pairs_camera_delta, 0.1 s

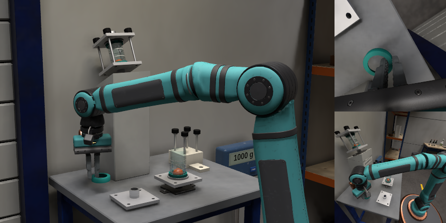R -228 193 1468, -1 98 20, -97 5 -26, 10. Camera 529, 1 -98 -19

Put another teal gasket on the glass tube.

position x=+27 y=-47 z=-45 rotation rx=-0.1 ry=+0.0 rz=-0.1 grip=-3
